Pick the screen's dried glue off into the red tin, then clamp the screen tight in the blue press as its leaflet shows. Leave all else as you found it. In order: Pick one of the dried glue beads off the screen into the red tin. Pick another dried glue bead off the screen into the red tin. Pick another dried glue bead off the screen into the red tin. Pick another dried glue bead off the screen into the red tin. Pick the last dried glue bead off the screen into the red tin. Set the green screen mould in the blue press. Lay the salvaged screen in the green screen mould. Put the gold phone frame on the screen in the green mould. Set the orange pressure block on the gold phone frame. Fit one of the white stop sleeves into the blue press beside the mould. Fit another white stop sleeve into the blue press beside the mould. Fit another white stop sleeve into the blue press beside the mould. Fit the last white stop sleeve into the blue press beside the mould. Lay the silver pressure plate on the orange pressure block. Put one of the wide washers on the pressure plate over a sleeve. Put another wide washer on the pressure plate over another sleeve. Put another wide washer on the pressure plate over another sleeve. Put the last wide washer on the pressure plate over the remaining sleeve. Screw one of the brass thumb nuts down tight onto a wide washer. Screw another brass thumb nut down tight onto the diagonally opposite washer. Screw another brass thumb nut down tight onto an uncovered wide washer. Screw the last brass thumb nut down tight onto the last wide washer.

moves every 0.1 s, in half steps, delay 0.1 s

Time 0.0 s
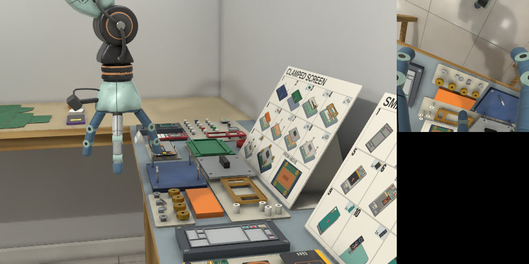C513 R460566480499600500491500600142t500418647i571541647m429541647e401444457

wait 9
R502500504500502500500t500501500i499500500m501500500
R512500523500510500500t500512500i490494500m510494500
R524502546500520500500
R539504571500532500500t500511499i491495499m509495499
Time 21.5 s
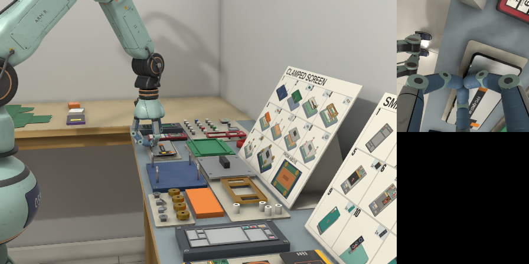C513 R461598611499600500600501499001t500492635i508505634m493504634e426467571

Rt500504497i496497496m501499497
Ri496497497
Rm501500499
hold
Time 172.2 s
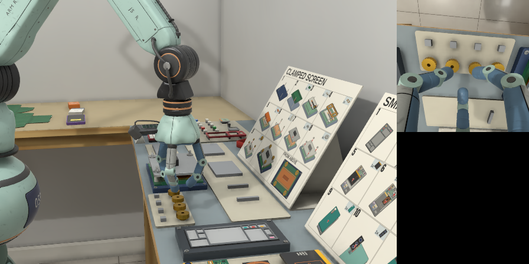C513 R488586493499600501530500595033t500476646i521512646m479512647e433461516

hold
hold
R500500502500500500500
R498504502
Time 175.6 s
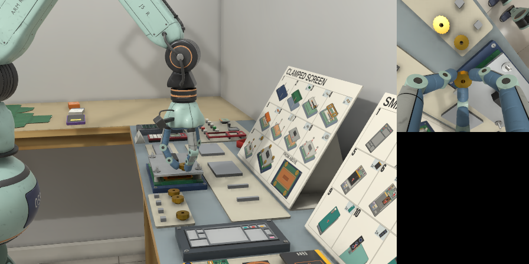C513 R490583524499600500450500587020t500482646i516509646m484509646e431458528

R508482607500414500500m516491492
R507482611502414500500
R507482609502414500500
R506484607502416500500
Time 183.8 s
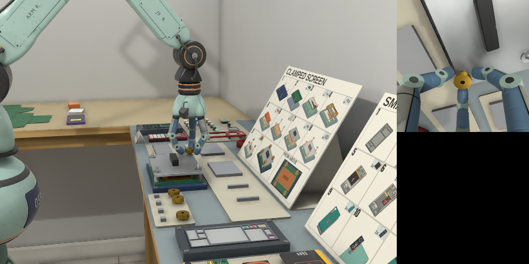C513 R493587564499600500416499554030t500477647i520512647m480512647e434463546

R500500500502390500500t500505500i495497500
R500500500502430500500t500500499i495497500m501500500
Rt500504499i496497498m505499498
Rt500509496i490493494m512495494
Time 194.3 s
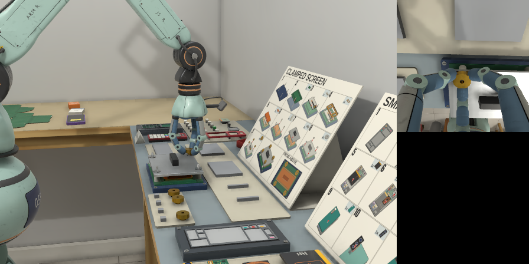C513 R493587564499600500459500409020t500481647i515508646m484508647e434463546

R500498502500570500500
R500498500500526500500
Rt500512495i488491493m511488493
Rt500510496i490493495m509490495
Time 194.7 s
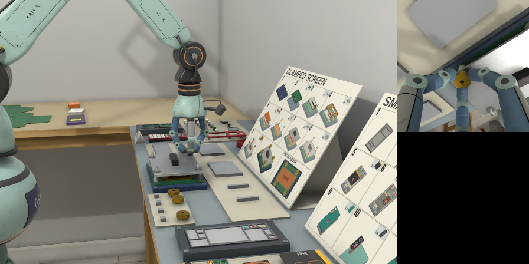C513 R492587564499600500418499442020t500481647i515508646m484508647e434463546

Rt500507497i493494496m507492496
R500498500500496500500t500503499i497498499m503498499
R500500502500484500500t500499500i501500500m500501500
R500500502500446500500t500497500i503501500m498502500
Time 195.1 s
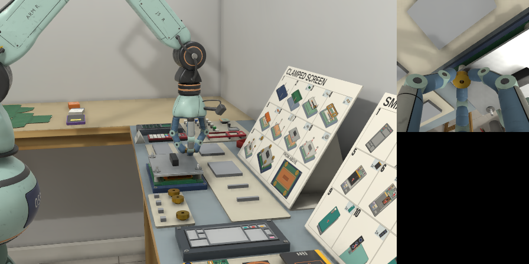C513 R492587564499600500419499441021t500480647i515509646m483508647e434463546

R500500500500406500500t500496499i503501499m497502499
R500500500500386500500
R500500500500382500500t500499500
R500500500500382500500i502501500m499501500
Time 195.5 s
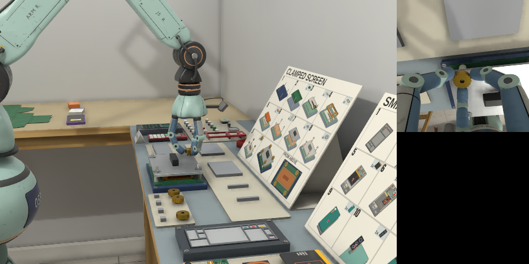C513 R492587564499600500466500406028t500477646i518510646m481510647e434463546

R500500500502384500500
R500500500502382500500
R500500500500382500500
R500500500500380500500
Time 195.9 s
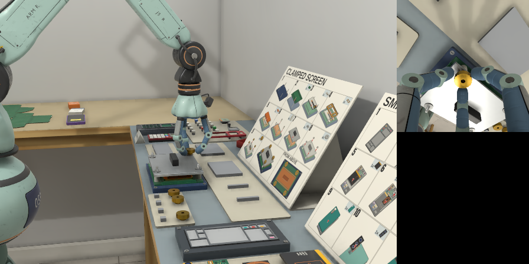C513 R492587564499600500550501413030t500477647i520511646m480511647e434463546

R500500500500384500500
R500500500500384500500
R500500500500382500500
R500500500500382500500
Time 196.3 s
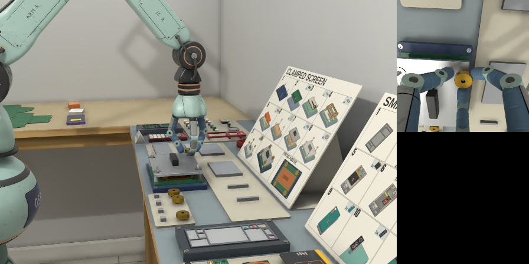C513 R493587564499600500599501483030t500477647i520511646m480511647e434463546

R500500500500380500500
R500500500500382500500
R500500500500384500500
R500500500500382500500
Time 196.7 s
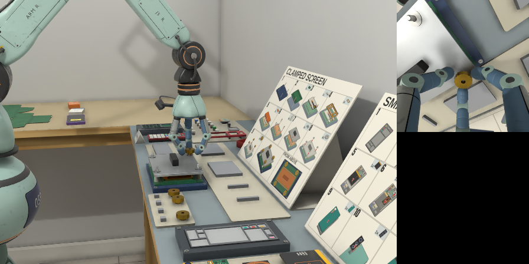C513 R493587564500600500576500565030t500477647i520511646m480511647e434463546

R500500500500382502500
R500500500500384502500
R500500500500384500500
R500500500500382498500
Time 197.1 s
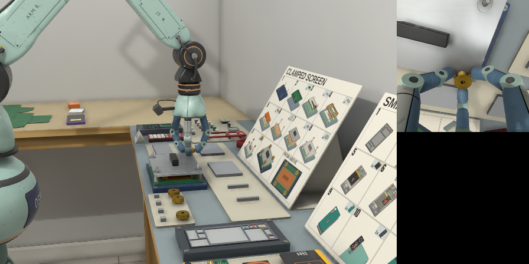C513 R492587564499600500498500600030t500477647i520511646m480511647e434463546

R500500500500382500500
R500500500500380500500
R500500500500382500500t500505500i497498501m505498500
R500500500500382500500
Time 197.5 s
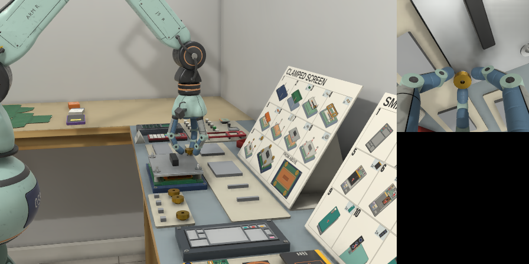C513 R492587564499600500422499562030t500477647i520511646m480511647e434463546

R500500500500390500500t500505500i496498500
R500500500500432500500t500501500i495497500m500500499
Rt500502499i498499499m502499499
R500500500500496500500t500507497i493495496m508496496
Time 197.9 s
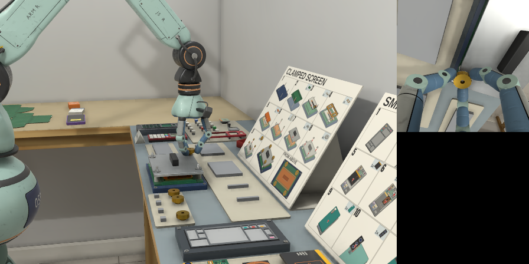C513 R493587564499600500400499494023t500480647i517510647m483510647e434463546

R500500500t500511495i489492493m513493494
Rm513493494
R500498500502508500500
R500498500500550500500
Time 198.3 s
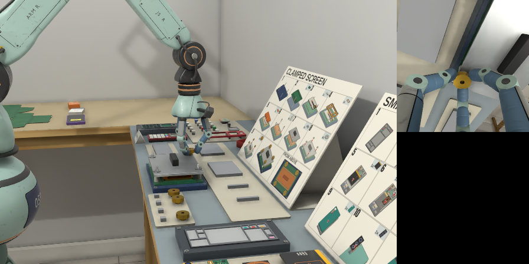C513 R493587564499600500400499493021t500481646i515509646m484509646e434463546

R500498500500594500500m511493495
R500500500500612500500t500510495i488493494m511491494
R500498498500616500500t500512495i486493493m512490493
R500498500500618500500t500513494i485492492m514489492
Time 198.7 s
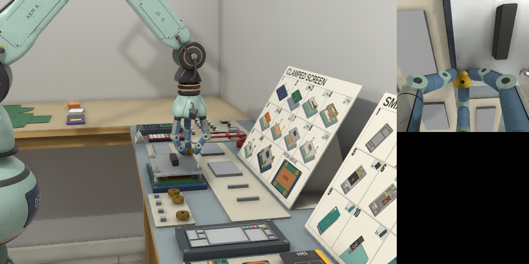C513 R492587564499600501412499548020t500482646i516509646m485510646e434463546

R500500500500618500500i484491491m515488491
R500498498500618500500t500513494
R500498498500618502500m514488491
R500498498500620502500
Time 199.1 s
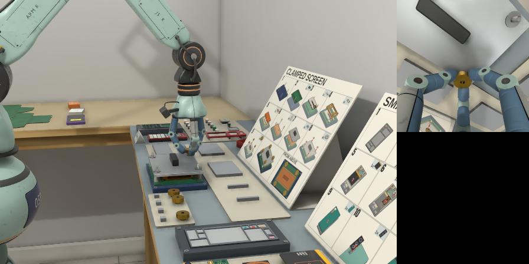C513 R492587564500600501481499598020t500482646i516509646m485510646e434463546

R500498498498620500500
R500498498498620500500
R498498498500618500500
R498498498500618500500
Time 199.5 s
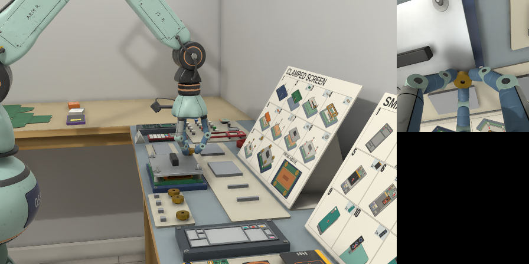C513 R493587564499600500564500577020t500482646i516509646m485510646e434463546

R498498498500618500500
R498498498500618500500
R498498498500620500500m513487492
R498498498500620500500
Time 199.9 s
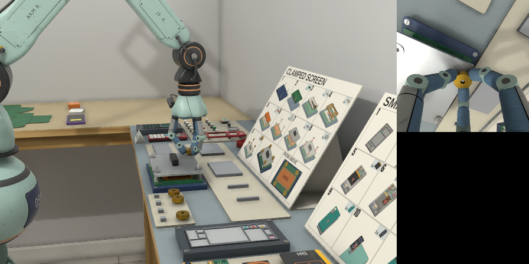C513 R493587564500600500600500500020t500482646i516509646m485510646e434463546

R498498498500618500500
R498498498500618500500
R498498498500618500500
R498498500500620500500
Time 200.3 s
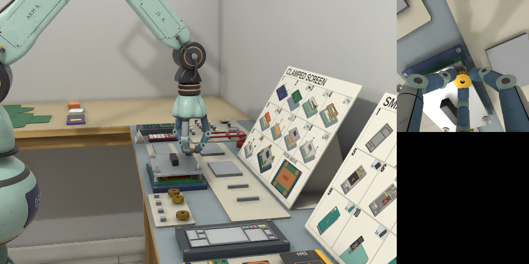C513 R493587564500600500563500423020t500482646i516509646m485509646e434463546

R498500500500620500500
R498498500500618500500
R498498500500618500500
R498500500500620500500
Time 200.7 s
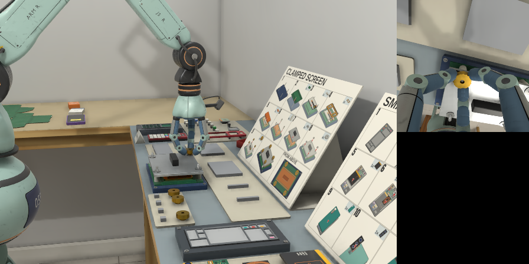C513 R493587564499600500481500402020t500482647i516509646m485509646e434463546

R498498500500614500500m512487492
R500498500500572500500
hold
R500498500500504500500
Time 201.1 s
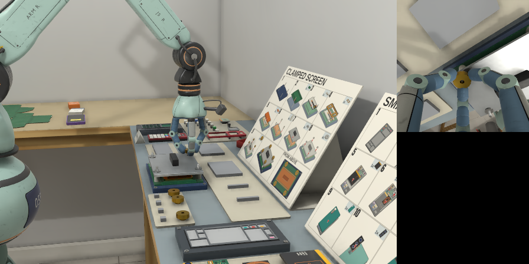C513 R493587564499600500419500441020t500481647i516509646m484509646e434463546

hold
hold
R500498500500494500500t500511495i489493494m510491494
R500498500500484500500t500504498i496498498m504497498
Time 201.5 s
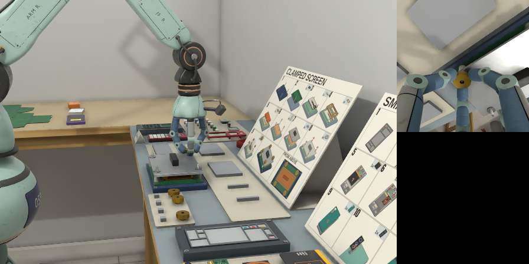C513 R493587564499600500418500443020t500481647i515509646m484509646e434463546

R500498500500446500500t500499500i501500500m499501500
R498500500500406500500t500497500i503501500m498502500
R498500502500388500500t500496500i504501500m497502500
R500500502500382500500
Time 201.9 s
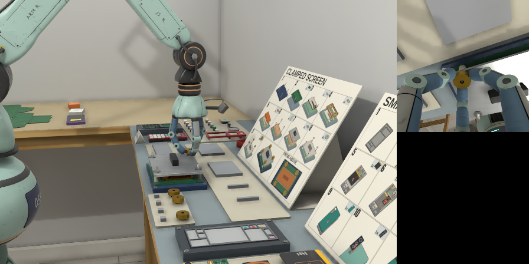C513 R493587564499600500446500416024t500479647i517510646m482509647e434463546

R500500500500384500500t500499500
R500500498500384500500i501501500m499501500
R500500500500380500500
R500500500500384500500
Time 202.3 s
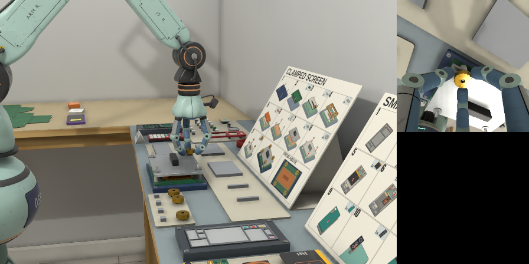C513 R492587564499600500531500405030t500477647i520511646m480511647e434463546

R500500500500382500500
R500500500500382500500
R500502500500382502500
R500502500500382502500
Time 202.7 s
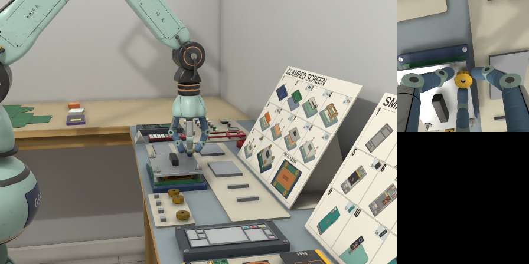C513 R492587564500600500593500462030t500477647i520511646m480511647e434463546

R500500500502382500500
R500500500502382500500
R500500500500382500500
R500500500500382500500
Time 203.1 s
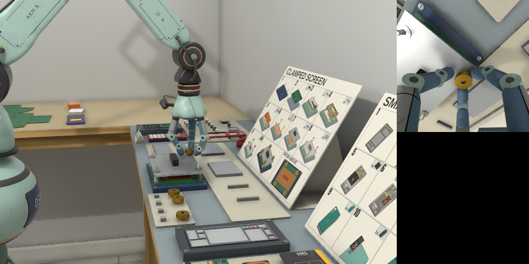C513 R492587564499600500588500547030t500477647i520511646m480511647e434463546

R500500500500382500500
R500500500500382500500
R500500500500382500500
R500500500500384500500
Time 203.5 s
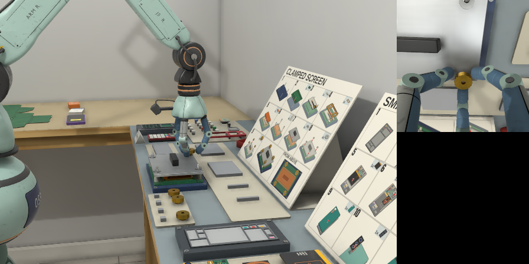C513 R492587564499600500519500598030t500477647i520511646m480511647e434463546

R500500500500382500500
R500500500500382500500
R500500500500384500500
R500500500500380500500t500506500i496498500m505498500
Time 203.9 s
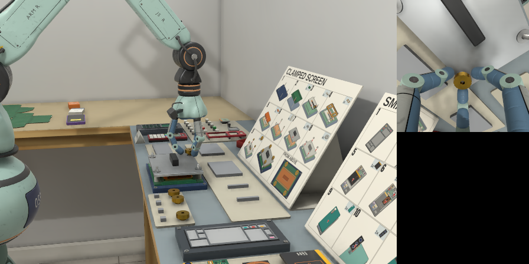C513 R492587564499600500438499578030t500477647i520511646m480511647e434463546

R500500500502382500500
R500500500502392500500t500506500i496498500m505497500
R500502500500432500500t500500499i496498500m500500499
Rt500505498i497498499m505497498
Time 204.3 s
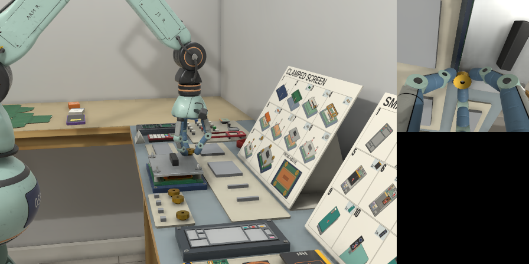C513 R493587564499600501400499504023t500481647i517510647m483510647e434463546

R500500500500496500500t500512495i489492494m514493493
Rt500516493i485490491m518490491
Ri485490491
R498500500500508500500m516490491
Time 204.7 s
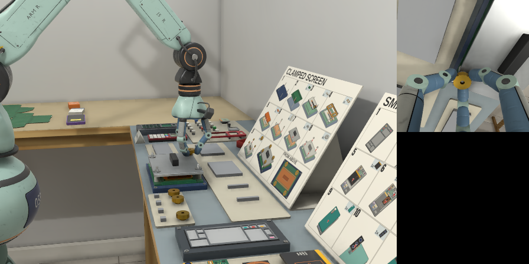C513 R493588564499600500400499493020t500482647i515510646m484510646e435463546

R500500500500548500500
R500498500500594500500m515490492
R500498500500614500500t500516492i483489490m516488490
R500500498498616500500t500518491i481488488m518486488
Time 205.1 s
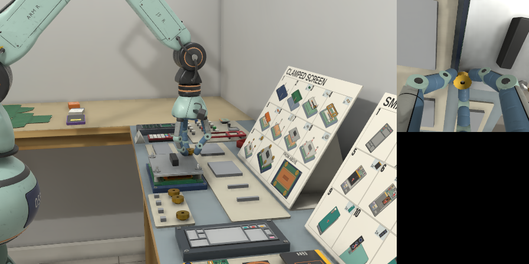C513 R493588564499600501404499528020t500482647i515509646m485510646e435463546

R500500498498620500500t500519490i479487486m520485486
R500498500500620500500
R500498498500618500500
R500498498500620500500m520485487
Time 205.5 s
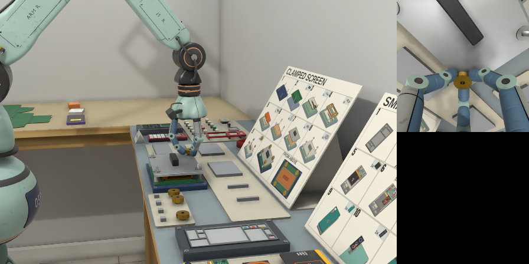C513 R493588564499600500460499591019t500482646i515509646m485510646e434463546

R500498498500620500500
R498498498500620500500
R498498498500620500500
R500498498500618500500m519483487
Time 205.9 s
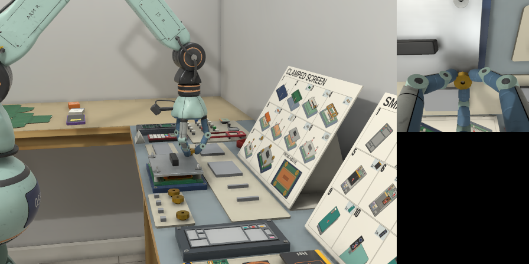C513 R493588564500600500546500589019t500483646i515509646m486511646e434463546

R500498498500620500500
R498498498500620500500
R498498498500620500500
R498498498500620500500
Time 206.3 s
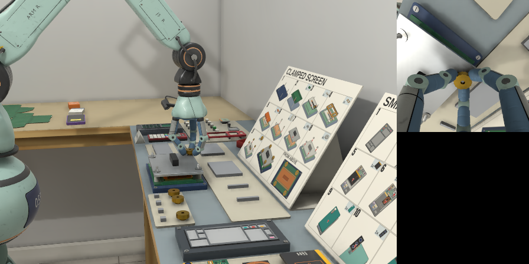C513 R493588564500600500598500521019t500483646i515509646m486510646e434463546

R498498498500620502500
R498498500500620502500
R498498500500618500500m517482488
R498498500500618500500
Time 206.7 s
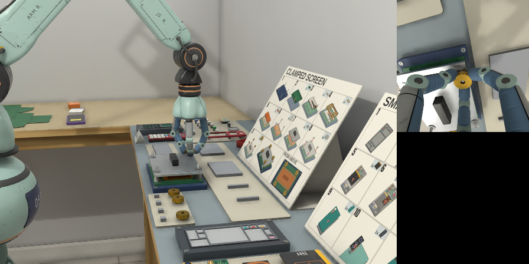C513 R493588564499600500578501438019t500482646i516508646m487511646e435463546

R500498500500620500500
R500498500498620500500i476490486m514480488
R500498500498620500500
R502498500500620500500i474494486m511478488
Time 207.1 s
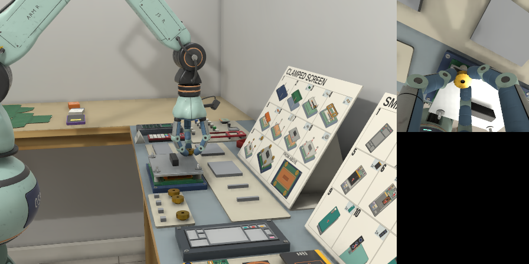C513 R492588564499600500502500400020t500482647i518505646m489512646e435463546

R502498500500620500500
R502498498498612500500t501520490i472497486m510476488
R498498498498572500500t501519491i473500487m515478487
R498498498500526500500t501518491i474504488m514475486
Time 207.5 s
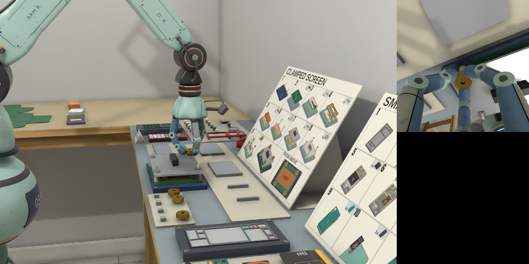C513 R493588564499600500425499433019t500483646i517499645m487512646e435463546

R498498498500506500500t501518491i474506488m513473486
Rt501518491i473508488m512472486
hold
Rt501514493i478505491m512479489
Rt500505498i494500498m504494498
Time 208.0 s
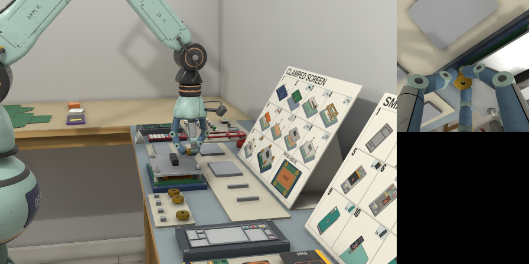C513 R493588564499600501419499442019t500483646i517499644m487513646e435463546

Rt500499500i501500500m499500500
Rt500497500i503502500m497501500
Rt500496500i503504500m495501500
Rm496501500
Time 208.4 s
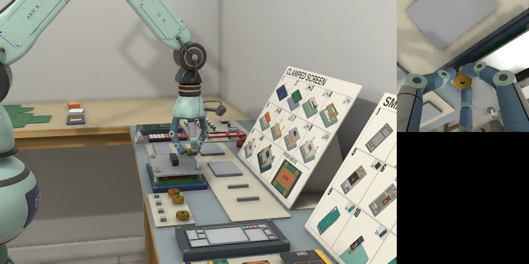C513 R493588564499600501418499442024t500479647i520499645m486515646e435463546

hold
hold
R500496500500498500500i500505501m498498500
R498474498500494500500i500507501m498497500
R499454490500482500500t500498500i500508502m497497501
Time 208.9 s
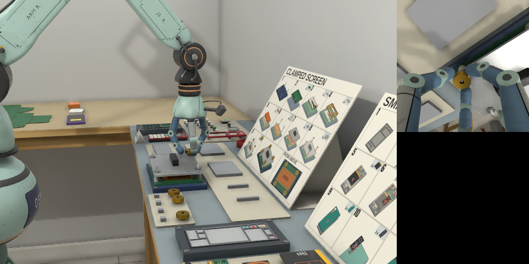C513 R492587564499600500418499442028t500478647i521502645m483516646e434463546

R496460472500450500500i501506501m497498500
R493482457500420500500i501504501
R494498449500406500500
R494502447500402500500
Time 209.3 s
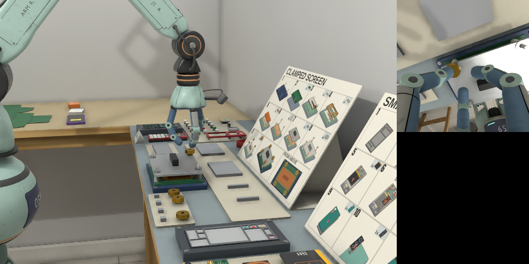C513 R492580559499600500443500418032t500476647i521511646m480512646e430459542

R494504447500402500500i500501500
R492504449500402500500
R492504449500402500500
R494504447500402500500
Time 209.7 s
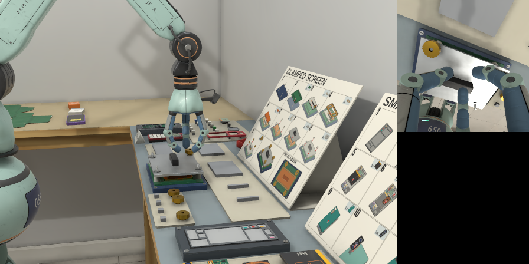C513 R490581547499600500512500401032t500476647i521512647m479512646e429457538

R494504447500402500500
R492504447500400500500
R492504447500400500500
R494504447500402500500
